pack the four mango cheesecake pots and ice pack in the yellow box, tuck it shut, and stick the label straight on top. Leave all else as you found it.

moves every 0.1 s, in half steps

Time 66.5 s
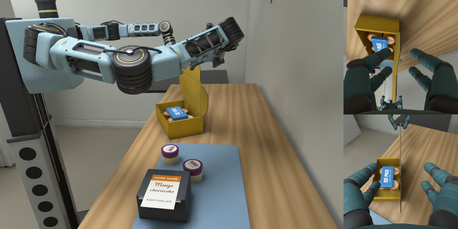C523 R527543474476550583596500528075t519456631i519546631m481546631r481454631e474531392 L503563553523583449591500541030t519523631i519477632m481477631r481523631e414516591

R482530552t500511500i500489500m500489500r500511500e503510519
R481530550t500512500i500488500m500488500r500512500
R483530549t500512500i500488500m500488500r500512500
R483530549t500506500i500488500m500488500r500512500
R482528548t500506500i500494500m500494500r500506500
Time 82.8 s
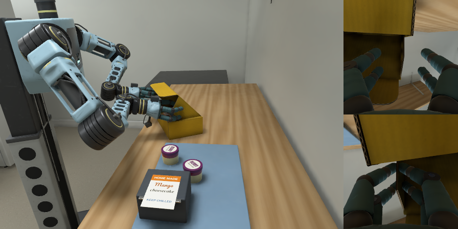C523 R501592473596525516488485598000t519489631i519503630m481508631r481494631e450567389 L474589521593525527471503596065t519541631i519460631m481460631r481540631e425546575

L464490539504526500500e422474572
L476492562502536499500e389442595
L485492580499546498500e342420604
L499494590496556502500e312404588
L515496594494562505500e306406560
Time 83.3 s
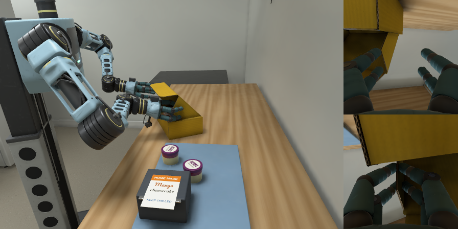C523 R501592474596525516488486598000t519489631i519503630m481508631r481494631e449567389 L471587536597524496503504600065t519541631i519460631m481460631r481540631e398533595

L527498587482546523500e347426527
L533494573467518544500e404446509
L537478546457492556500
Rt500511495m500488494 L536464517454480555500
L534456496456474554500
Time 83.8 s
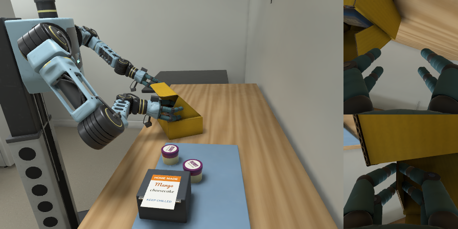C523 R501592474596525516488486598000t519489631i519503630m481508631r481494631e449567389 L478584547584550480503533594065t519541631i519460631m481460631r481540631e377521598

L533450481456468559500
L530444467458464562500
L527440452460462566500
L525438440462458567500
L522436430467452567500
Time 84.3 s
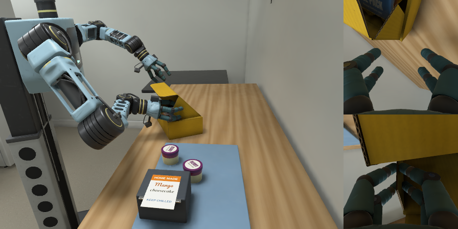C523 R501592474596525516488486598000t519489630i519503630m481508631r481494631e449567390 L485572539559579481456551574065t519541631i519460631m481460631r481540631e393514598

L520438422472448564500
Ri499484491 L519440416477446564500e629438445
L519448414480444562500e627442428
L516456413486442561500
L513466412491440561500
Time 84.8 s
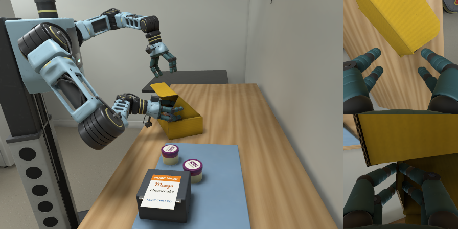C523 R501592474596525516488486598000t518489630i519503630m481508631r481494631e449567390 L489560521522596486411526538065t519541631i519460631m481460631r481540631e421501585

L511480413495440559500
L509496417501438558500
L506514425507438557500
L506530434511440555500
L505548448513444552500e559530400
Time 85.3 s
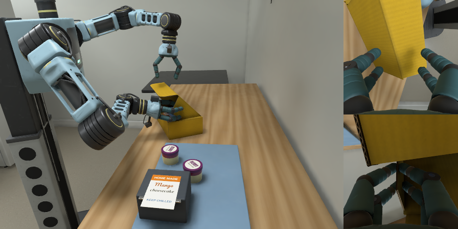C523 R501592473596525516488486598000t518489630i519503630m481508631r481494631e449567390 L491562504482598490402481491065t519541631i519460631m481460631r481540631e442500562

L503560462515454542500
L501562479510472524500
L498552492
L497532499
hold
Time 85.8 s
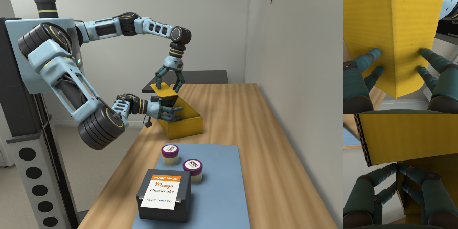C523 R501592473596525516488486598000t518489630i519503630m481508631r481494631e449567389 L491573500469595492409468474065t519541631i519460631m481460631r481540631e448507551

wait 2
Rt500510496i499485492m499489495r499513493
Rt500504498i500493497m500495498r500506497
Rt500499500i500501500m500501500r500499500
Rt500497500i500503500m500503500r500497500
Rt500496500i500505500m500504500r500496500
Rt500488500i500518500m500513500r500484500
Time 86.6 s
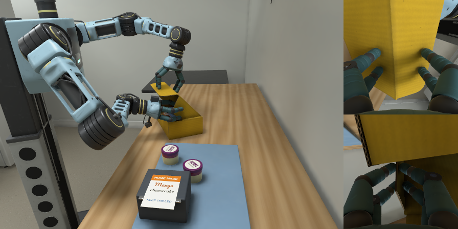C523 R501593473595525516488486598003t518486631i519505631m481511631r481492631e449567389 L491573500469595491409468474065t519541631i519460631m481460631r481540631e448508551

Rt500486500
Rt500488499r500489500
R498498501t500499500i500506500
Rt500504500
Li500499500
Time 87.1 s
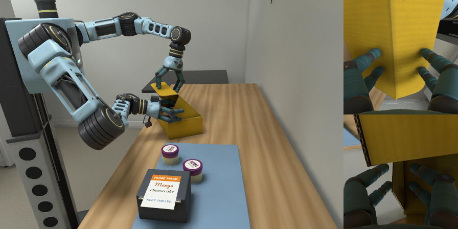C523 R501593474595525516488485598032t518475631i519522631m481523631r481477631e449567390 L491573500469595491409468474065t519541631i519460631m481460631r481540631e448507551

hold
hold
R484494495495494498500
R465490489487484496500
R447486485484482495500
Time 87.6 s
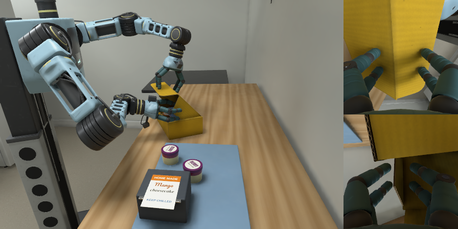C523 R498592472595525520482490598030t518477631i519523631m481523631r481477631e449566387 L491573500469595491409468474065t519541631i519459631m481460631r481540631e448508551

R441484481487484496500
R443484477490488498500
R451484471492490502500
R471488461491492509500 Li500501500
R492488450490494521500
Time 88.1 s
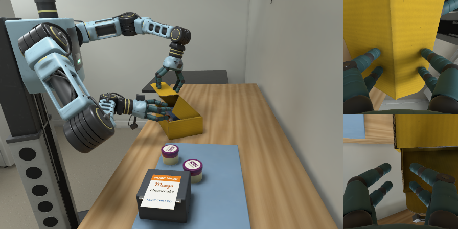C523 R488589466592529526473497596030t518477631i519523631m481523631r481477631e446562378 L491573500469595491409468474065t519541631i519459631m481459631r481540631e448508551

R517490437488494533500
R533490429484492544500e511402425
R551492429480490553500
R568496436478490558500
R589500463488490560500
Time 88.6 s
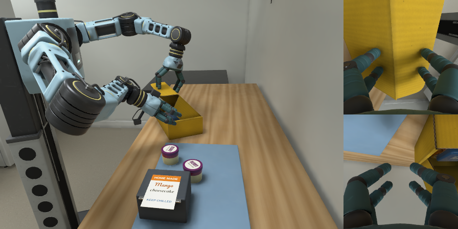C523 R498588451573564525467500595030t518477631i519523631m481523631r481477631e448542363 L491573500469595491409468474065t519541631i519459631m481459631r481540631e448508551

R609504498503490559500
R618506536515490555500 Lt500500499
R617510561522490552500
R608516582521490550500
R600522593520492548500 L496500502
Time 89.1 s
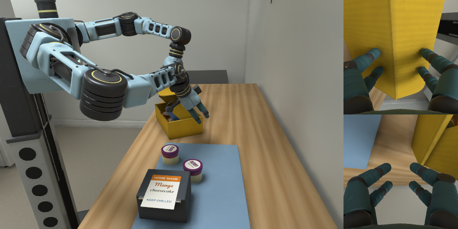C523 R524592461539584538465475590030t518477631i519523631m481523631r481477631e460539372 L491573500470595492409468474065t519541630i519459631m481459631r481540631e448507551

R586532602520492548500 Lt500500501
R573544606520490548500
R544554603520490548500 Li500501501
R515558591519490546500
R488554569515494537500
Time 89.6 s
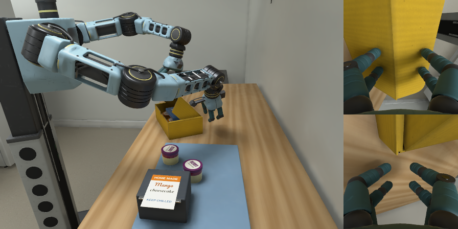C523 R536600481508585552472452583030t518477631i519523631m481523631r481477631e473544404 L491573500470595491409468474065t519541631i519460631m481459631r481540631e448507551

R470546547509496527500
R462536526
R463524515501498506500
R472516508
hold
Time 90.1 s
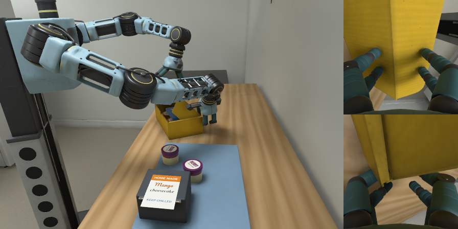C523 R530608488496583556476445580030t518477631i519523631m481523631r481477631e472548411 L491573500470595491409468474065t519541631i519459632m481459631r481540631e448507551

R492502502500500500500 Li500500499
hold
hold
L491502500507498478500
Rt500500501 L487504497513498455500
L483508498518498439500t500500499e473442539
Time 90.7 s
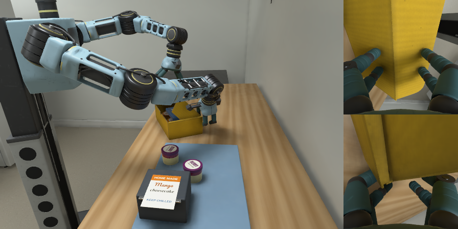C523 R530608488496583556476445580030t518477631i519523631m481523631r481477631e472548411 L491574500480598495406480472065t519541631i519459631m481459631r481540631e446505554

Rt501500501 L485510497518500434500
L487514497516500440500
Rt501501500 L495518498513502451500
L500522500510502463500
Rt500501499 L504526503509500473500
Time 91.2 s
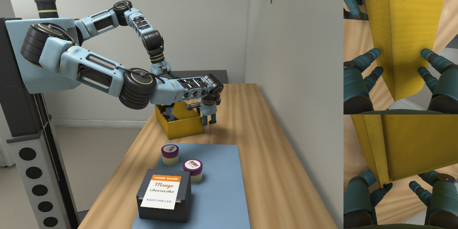C523 R530608488496583556476445580030t519476632i519523631m481523631r481477631e472548411 L490577500523597507407524473065t519541630i519459631m481459631r481541631e442495557

L508526503504500482500t500500501
Rt500501499 L512526505
L516526505498500501500
Rt500501500 L517528507497500508500
L512532505497500513500
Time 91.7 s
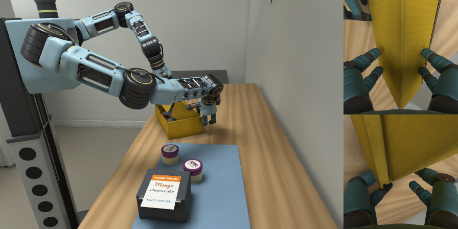C523 R530608488496583556476445580030t519477631i519523631m481523631r481477631e472548411 L493583501528596508408529473066t519542631i519459631m481459631r481542631e443497556

L504536503497500511500e511524490
L496536500500500504500t500498500
Rt499501500 L490534498501500497500r500498501
L487528497501500493500
L485524497501500493500
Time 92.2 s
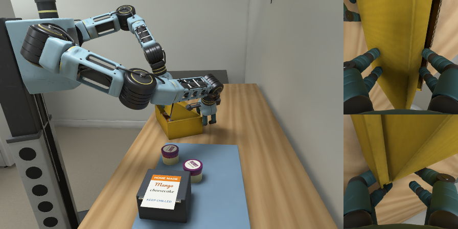C523 R530608488496583556476445580030t518477631i519523631m481523631r481477631e472548411 L492590500525596508407526473067t519541631i519458631m481458631r481542631e445500555

L482520496r500497500
L479518495499500503500t500497500i500506501m500506500r500496500
Rt501501500 L478512496496500518500t500494500i500513500m500513500r500491499
L480508497491500531500
Rt501500500 L483506498489500540500
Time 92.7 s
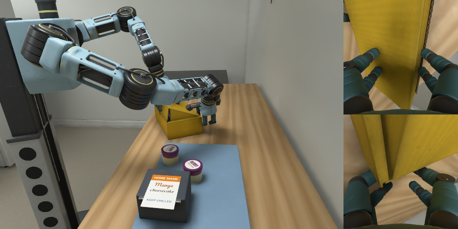C523 R530608488496583556476445580029t518478631i519523631m481523631r481477631e472548411 L489593500520598506406521472064t519539631i519458631m481459631r481539631e445502555

L485508497488500542500i500510500m500510500
Rt500499500 L485510497489500540500t500494499i500512499m500512499r500492499
L487510497489500535500i500509499m500509499
L489510497490500528500t500505500i500494500m500494500r500507500
L490510498493500522500i500490501m500489501r500509501
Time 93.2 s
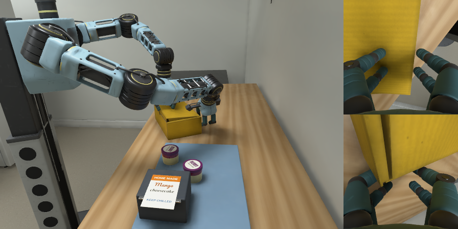C523 R530608488496583556476445580030t519477631i519523631m481523631r481477631e472548411 L486595499493600498404493472050t519534631i519467630m481467630r481533630e446510555

L493510499496500513500i500489501m500488501
L496512500t500503500i500491500m500490500
L498510501499500503500m500493500r500501500
L498506501i500495500
hold
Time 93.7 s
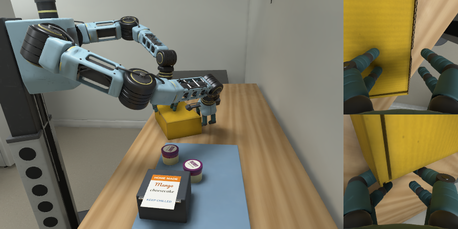C523 R530608488496583556476445580030t519477631i519523631m481523631r481477631e472548411 L485596498488599497405488472067t519541631i519457631m481458631r481540631e447512555

hold
R514482488t500502499i500498499m500497499r500503499 L498482501t500495500i500504500m500503500r500495500e499484498
R529462474501504502500t500506499i500492498m500492498r500509498 L498462501498496501500i500505500m500504500e498474501
R537446445500522513500t500502500i500498500m500498500r500503500 L498448501500480500500t500495500r500495500e492470511
R531440421500542527500t500505499i500493498m500493498r500508498 L496450502499460498500t500495500i500505500m500505500r500495500e490474516
R523440400500558536500t500501500i500499500m500499500r500501500 L499460507501442497500t500495500i500505500m500505500r500495500e488476520
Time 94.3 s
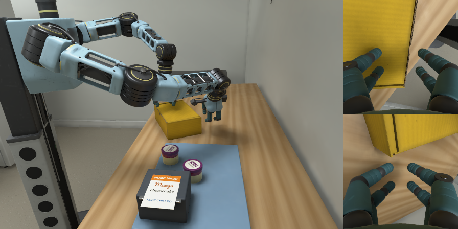C523 R535600480496582557490443582021t519481630i519518630m481518630r481482630e473545407 L486589499489599495408488462057t519535631i519462631m481461631r481535631e446507556

R516444391501566542500t500499501i500502501m500502501r500497501 L500470509498432496500t500495500i500505500m500505500r500495500e488478520
R505452387502568544500 L504476516498428496500t500495500i500505500m500505500r500495500e485480523
R496456387503568546500 L505478522496426497500t500495500i500505500m500505500r500495500e485482523
R486462386503568546500e469480410 L508478529497426499500t500495500i500505500m500505500r500495500
R479468385505566545500 L512480537496426500500t500495500i500505500m500505500r500495500
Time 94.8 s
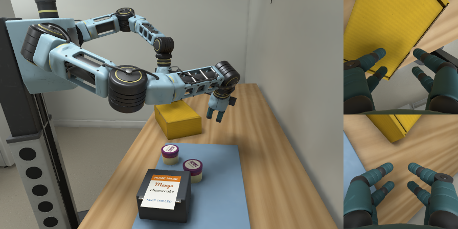C523 R537589455500581559550449570023t519480631i519520631m481520631r481480631e469541387 L487583502495599490442489419042t519527631i519468631m481468631r481528631e442502562

R472472384505566545500 L518482544494426501500t500495500i500505500m500505500r500494500
R464476383506566546500 L523484553494426501500t500495500i500505500m500505500r500494500
R458482384505566549500 L528488562492426502500t500495500i500505500m500506500r500494500
R454486384507566548500 L532490571492426502500t500495500i500505500m500506500r500494500e479496529
R448488383507564548500 L540492583491426505500t500495500i500505500m500506500r500494500
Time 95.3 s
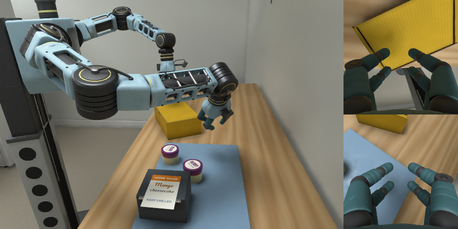C523 R530584428503578562591472530024t519480631i519520631m481520631r481480631e456536367 L493580514502599483496483401027t519519631i519475631m481476631r481520631e436500570

R444492383507564548500 L545494587491432505500t500495500i500505500m500506500r500494500
R441494382507564548500 L533496564495452503500t500495500i500505500m500506500r500494500
R437496382508564550500 Lt500495500i500505500m500506500r500494500
R434498381508564550500 Lt500495500i500505500m500506500r500494500
R431500380511562551500 Lt500495500i500505500m500506500r500494500
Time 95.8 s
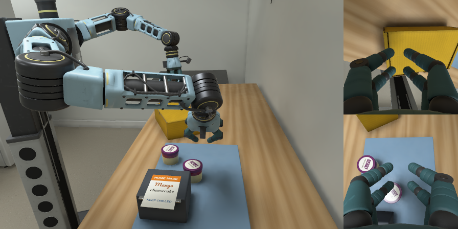C523 R518583405506577564599505485024t519480631i519520631m481520631r481480631e440524353 L500580526505598480528480406014t519512631i519482631m481483631r481512631e434501573

R431502380510562549500 L496500502t500495500i500505500m500506500r500494500
R432502382511562551500 Lt500495500i500505500m500506500r500494500
R430500383509562552500 Lt500496500i500505500m500506500
R431500385511562551500 Li500505500m500506500
R433502384511560551500 Li500505500
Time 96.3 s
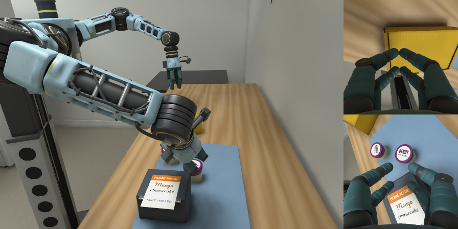C523 R502584375509574567566546441024t519480631i519520631m481520631r481480631e428510349 L500580526506598481528480406000t519505631i519489631m481492632r481505632e434501574

R433502384511560551500 Li500505500m500504499
R436500385511560553500 Lr500498499
R438498384511560553500 Lt500496498i500505497m500508496r500493496
R442498384512558554500 Li500504497m500507497r500494497
R446498391512554550500 Li500504497m500507497r500494497
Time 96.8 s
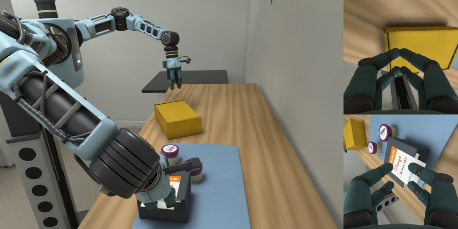C523 R488584348512571569510568428024t519480631i519520631m481520631r481480631e426507349 L500580526506598481528480406000t519505631i519492631m481493632r481506632e434501574

R462498427509538536500 Li500505498m500507497r500493497
R480498465
Lr500494497
Li500505498m500506497
hold
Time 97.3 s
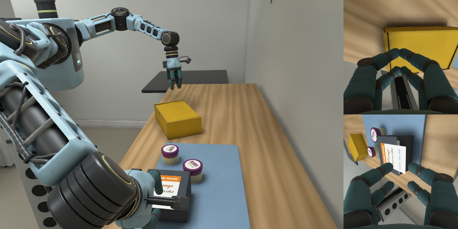C523 R484583338513570570487571431024t519480631i519520631m481520631r481480631e427511349 L500580526506598481528480406000t519504631i519492631m481493632r481506631e434501574

hold
L497498499r500495497
R497500504 Li500504498
L497498499
Lm500505498
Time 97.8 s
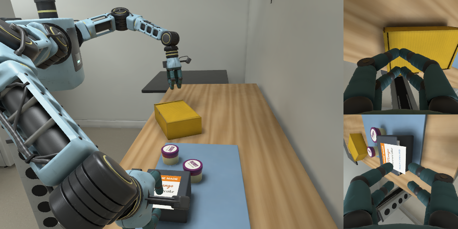C523 R484584339513570570488571431024t519480631i519520631m481520631r481480631e427511349 L500580526506598481528480406000t519504631i519491631m481494631r481506631e434501573

Lt500498499r500495498
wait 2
R499514507
R500530513
R500542518 Lm500504498
R501544520
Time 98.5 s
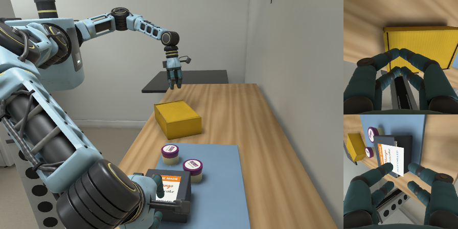C523 R484588340513570570488571431024t519480631i519520631m481520631r481480631e428513349 L500580525506598481528480406000t519504631i519491631m481494631r481506631e434501573

R502542521 Lr500496498
R502540526
R502530530
R504522534
R503514532 Lm500504498
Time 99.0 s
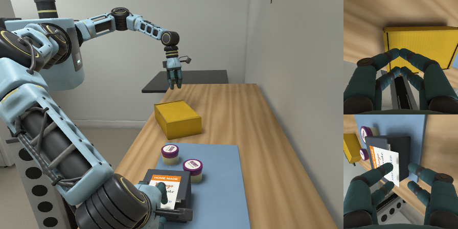C523 R485597346513570570488571431024t519480631i519520631m481520631r481480631e429516349 L500580525506598481528480406000t519504631i519491631m481493631r481506631e434501573

R501510529
R500500522
R500492518 Lt500498499
R501482515 Li500503498
R500480513
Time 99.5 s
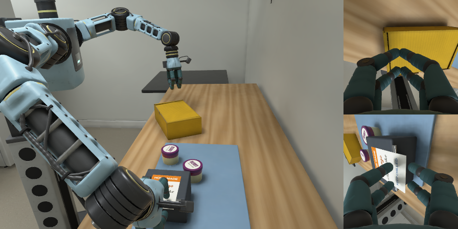C523 R486597351512570570488571431024t519480631i519520631m481520631r481480631e427514348 L500580525506598481528480406000t519504631i519491631m481493631r481506631e434501573

R498484510
hold
Lm500503498
hold
hold
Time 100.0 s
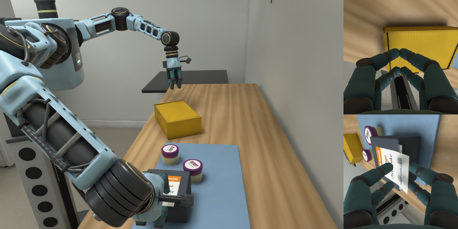C523 R486595352513570570488571431024t519480631i519520631m481520631r481480631e426513348 L500580525506598481528480406000t519504630i519491630m481493631r481506631e434501573

Rt500506500i500496500m500496500r500505500 Lr500497498
hold
Rt500506500i500496500m500496500r500505500 Li500504499
Rt500506500i500496500m500496500r500505500
Rt500506500i500496500m500496500r500505500
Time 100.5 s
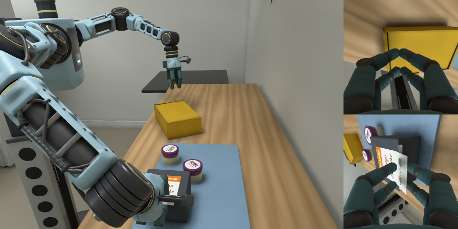C523 R486595352513570570488571431012t519487631i519516631m481516631r481485631e426513348 L500580525506598481528480406000t519504630i519491630m481493630r481506630e434501573

Rt500506500i500496500m500496500r500505500
Rt500506500i500496500m500496500r500505500
Ri500496501m500496501r500505500
Ri500496501m500496501r500505500
Ri500495500m500495500r500505500
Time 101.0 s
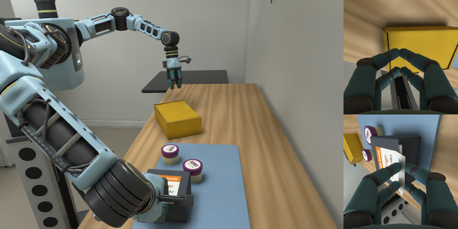C523 R486595352513570570488571431000t519495632i519511632m481510631r481492631e426513348 L500580525506598481528480406000t519504630i519491631m481493630r481506630e434501573

Ri500500499m500494500
Rt500505498i500495498m500495498r500504498
Rt500508497i500491496m500492496r500508496
hold
R498490505t500506497m500492496
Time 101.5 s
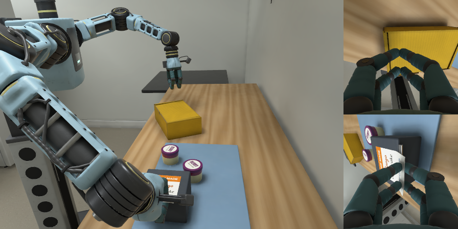C523 R486595352513570570488571431000t519496631i519509631m481508631r481495631e426513348 L500580526506598481528480406000t519504630i519491631m481493630r481506630e434501573

R501476511
R502462517
R501456520e476482497
R500454522
R501454524
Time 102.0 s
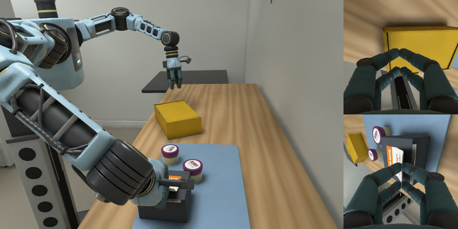C523 R487588355513571570488571431000t519496631i519509631m481507631r481495631e422509348 L500580525506598481528480406000t519504630i519491631m481493630r481506630e434501573

R501454524
R501450524
R502440530 Lt500499499
R504426543500498500500
R504426552497490490500e467482501
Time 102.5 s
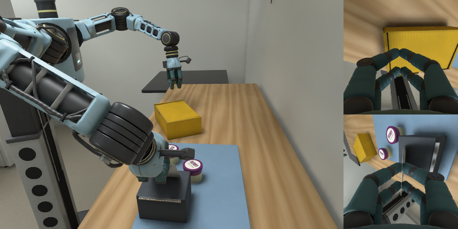C523 R488576362512571570488571430000t519496631i519509631m481507631r481495631e417503348 L500580525506598481528480406000t519505630i519491631m481493630r481506630e434501573

R504442552492478475500e464490500
R502460551489466461500
R501474549486460455500
R501480554487458453500
R502484555485458454500
